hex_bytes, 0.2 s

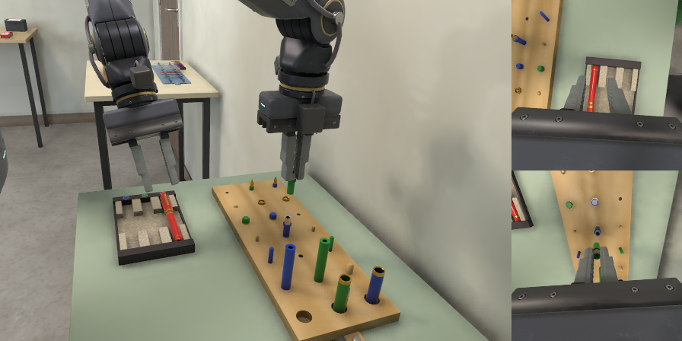R 73 251 535, 1 100 0, 94 -1 34, 9. L -133 286 545, 32 86 -39, -91 16 -39, 30. Base. Camera 374, 3 43 90, 100 -6 0

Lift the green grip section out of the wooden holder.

7DC5DC71380B7F7A09FF398E88F8057A2B177A8BA6800800800
